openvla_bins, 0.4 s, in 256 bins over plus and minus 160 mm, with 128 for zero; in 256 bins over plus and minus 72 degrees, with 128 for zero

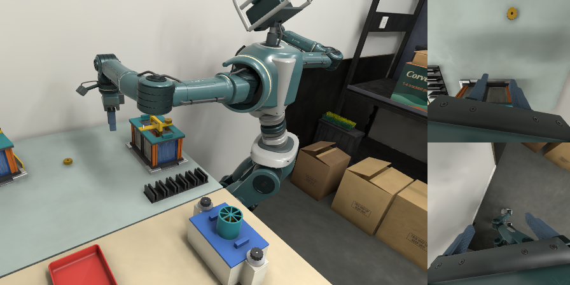R 302 -383 1542, -11 86 50, 97 20 -15, 110. L -356 -65 994, -10 86 49, -40 -49 78, 46. Base. Camera 613, 11 -86 -49

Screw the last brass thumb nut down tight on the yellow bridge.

128 128 128 128 128 128 255 80 156 121 131 103 114 106 128 128 128
